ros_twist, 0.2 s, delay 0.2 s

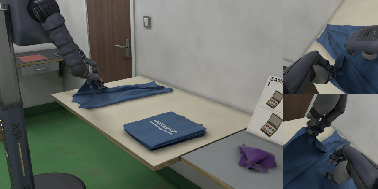R 449 59 859, 23 -1 -97, 97 0 23, 25, tips 15 27 124, 21 67 125, 4 67 126, -12 67 121, -28 69 109. L 474 162 917, 2 -1 -100, -88 48 -2, 0, tips 15 -38 126, 22 -52 126, 3 -51 126, -13 -47 122, -28 -49 109. Base. Camera -461 -1734 1489, 55 77 -32, 81 -59 -2

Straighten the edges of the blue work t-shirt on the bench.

right_twist: {linear: {x: -0.054, y: -0.096, z: 0.061}, angular: {x: -0.01, y: 0.19, z: 0.11}}
right_gripper: {position: 0.025}
right_thumb: {thumb_x: 0.000, thumb_y: 0.000, thumb_z: 0.000}
right_index: {index_x: 0.000, index_y: 0.000, index_z: 0.000}
right_middle: {middle_x: 0.000, middle_y: 0.000, middle_z: 0.000}
right_ring: {ring_x: 0.000, ring_y: 0.000, ring_z: 0.000}
right_little: {little_x: 0.000, little_y: 0.000, little_z: 0.000}
left_twist: {linear: {x: 0.000, y: 0.000, z: 0.000}, angular: {x: 0.00, y: 0.00, z: 0.00}}
left_gripper: {position: 0.001}
left_thumb: {thumb_x: 0.000, thumb_y: 0.000, thumb_z: 0.000}
left_index: {index_x: 0.000, index_y: 0.000, index_z: 0.000}
left_middle: {middle_x: 0.000, middle_y: 0.000, middle_z: 0.000}
left_ring: {ring_x: 0.000, ring_y: 0.000, ring_z: 0.000}
left_little: {little_x: 0.000, little_y: 0.000, little_z: 0.000}
cmd_vel: {linear: {x: 0.000, y: 0.000}, angular: {z: 0.00}}
